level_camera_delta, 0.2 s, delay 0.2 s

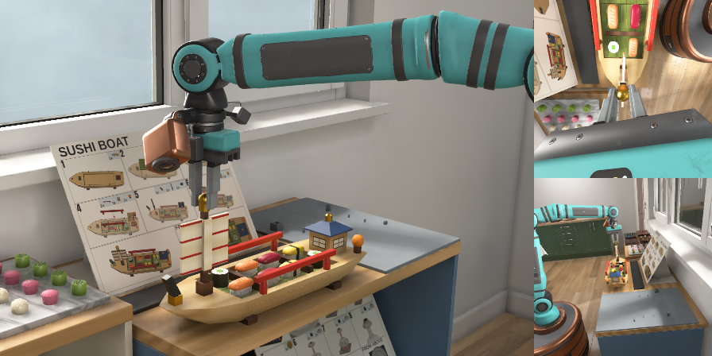R -97 379 1291, 0 100 1, 86 0 -50, 20. Camera 596, 1 25 97, 100 -2 0

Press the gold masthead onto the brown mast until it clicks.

R499497500500500499480
